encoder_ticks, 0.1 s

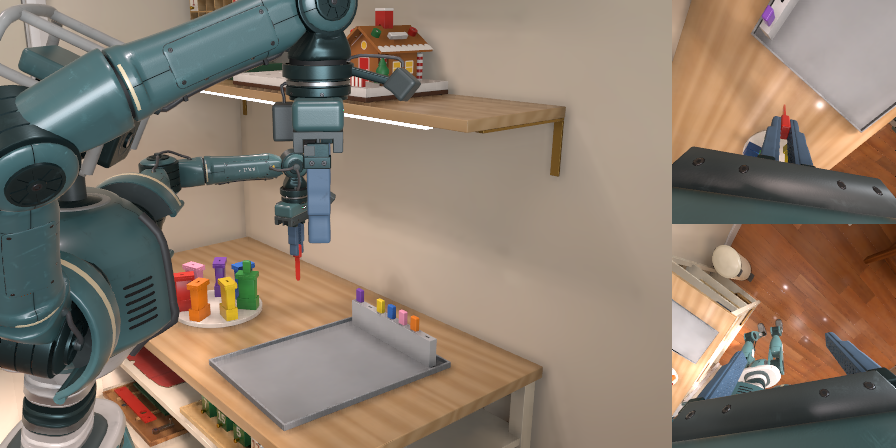R joints -16 145 43 78 -39 110 -153, 388 -283 540, 0 0 -100, 0 -100 0, 110. L joints 75 99 -73 88 -88 91 -40, 314 619 199, 1 1 -100, -49 -87 -1, 11. Torso joints 469. Base. Camera 402 -987 737, 0 96 -28, 100 -1 -1
1865,3693,2543,2932,1601,3301,306,110,2900,3176,1213,3044,1043,3086,1589,11,469,0,0,2048

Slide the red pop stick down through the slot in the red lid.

1865,3694,2543,2931,1601,3302,306,110,2931,3287,1166,3092,1068,3076,1629,0,468,0,0,2048
